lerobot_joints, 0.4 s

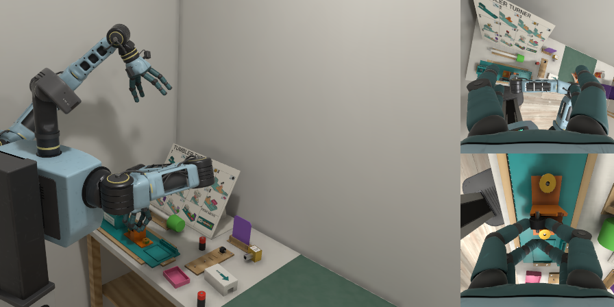R joints 93 28 -110 114 84 -72 103, 376 -58 857, 0 0 -100, 95 -30 0, 18, tips 19 -17 131, 19 18 131, -19 6 127, -19 -6 127. L joints 127 0 -62 55 -82 104 -24, 455 -68 1367, 35 -36 -87, -7 -93 36, 112, tips 19 66 131, 19 -66 131, -19 -66 131, -19 66 131. Torso joints 686. Base. Camera -724 -929 1697, 85 39 -35, 44 -90 7
{"right_j1.pos": 92.7, "right_j2.pos": 28.5, "right_j3.pos": -110.3, "right_j4.pos": 113.9, "right_j5.pos": 84.1, "right_j6.pos": -71.5, "right_j7.pos": 103.4, "right_grip.pos": 16, "right_thumb_x.pos": 18.6, "right_thumb_y.pos": -16.7, "right_thumb_z.pos": 130.8, "right_index_x.pos": 18.6, "right_index_y.pos": 17.6, "right_index_z.pos": 130.9, "right_middle_x.pos": -18.6, "right_middle_y.pos": 6.2, "right_middle_z.pos": 127.0, "right_ring_x.pos": -18.6, "right_ring_y.pos": -6.3, "right_ring_z.pos": 127.0, "left_j1.pos": 127.3, "left_j2.pos": 0.4, "left_j3.pos": -61.6, "left_j4.pos": 54.6, "left_j5.pos": -82.3, "left_j6.pos": 103.7, "left_j7.pos": -24.4, "left_grip.pos": 100, "left_thumb_x.pos": 18.6, "left_thumb_y.pos": 66.1, "left_thumb_z.pos": 131.0, "left_index_x.pos": 18.6, "left_index_y.pos": -66.1, "left_index_z.pos": 131.0, "left_middle_x.pos": -18.6, "left_middle_y.pos": -66.1, "left_middle_z.pos": 131.0, "left_ring_x.pos": -18.6, "left_ring_y.pos": 66.1, "left_ring_z.pos": 131.0, "t1.pos": 685.8, "forward.pos": 0.0, "left.pos": 0.0, "turn_left.pos": 0.0}

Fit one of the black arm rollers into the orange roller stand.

{"right_j1.pos": 92.3, "right_j2.pos": 28.5, "right_j3.pos": -110.6, "right_j4.pos": 113.8, "right_j5.pos": 83.5, "right_j6.pos": -71.2, "right_j7.pos": 103.5, "right_grip.pos": 3, "right_thumb_x.pos": 18.6, "right_thumb_y.pos": -5.5, "right_thumb_z.pos": 126.9, "right_index_x.pos": 18.6, "right_index_y.pos": -0.2, "right_index_z.pos": 123.9, "right_middle_x.pos": -18.6, "right_middle_y.pos": 0.9, "right_middle_z.pos": 124.5, "right_ring_x.pos": -18.6, "right_ring_y.pos": -1.6, "right_ring_z.pos": 124.7, "left_j1.pos": 127.3, "left_j2.pos": 0.4, "left_j3.pos": -61.6, "left_j4.pos": 54.6, "left_j5.pos": -82.3, "left_j6.pos": 103.7, "left_j7.pos": -24.4, "left_grip.pos": 100, "left_thumb_x.pos": 18.6, "left_thumb_y.pos": 66.1, "left_thumb_z.pos": 131.0, "left_index_x.pos": 18.6, "left_index_y.pos": -66.1, "left_index_z.pos": 131.0, "left_middle_x.pos": -18.6, "left_middle_y.pos": -66.1, "left_middle_z.pos": 131.0, "left_ring_x.pos": -18.6, "left_ring_y.pos": 66.1, "left_ring_z.pos": 131.0, "t1.pos": 685.8, "forward.pos": 0.1, "left.pos": 0.1, "turn_left.pos": 0.0}
